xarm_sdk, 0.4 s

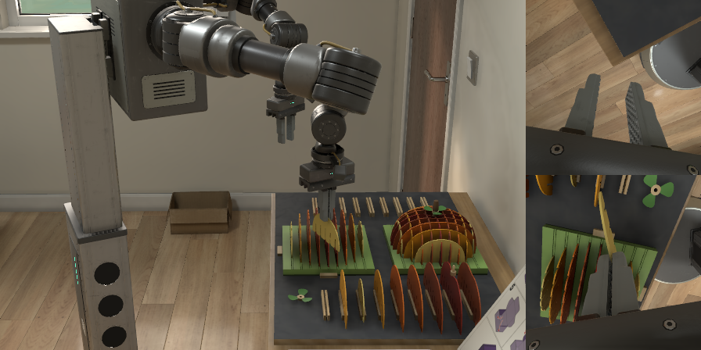R 321 -389 191, 0 0 -100, -100 -4 0, 1. L 454 115 185, 0 0 -100, -92 -40 0, 26. Base. Camera -353 -1663 888, 35 85 -39, 92 -39 -2
right.set_servo_cartesian([321.0, -389.0, 190.8, 179.9, 0.0, -87.4])
right.set_gripper_position(10)
left.set_servo_cartesian([453.9, 114.6, 184.7, -179.9, 0.1, -66.5])
left.set_gripper_position(202)
base.move(0.0, 0.0, 0.0)

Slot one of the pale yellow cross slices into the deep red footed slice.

right.set_servo_cartesian([349.9, -328.7, 191.1, 179.9, 0.0, -69.6])
right.set_gripper_position(3)
left.set_servo_cartesian([453.6, 114.8, 184.8, -180.0, 0.1, -66.6])
base.move(-0.1, 0.0, 0.0)
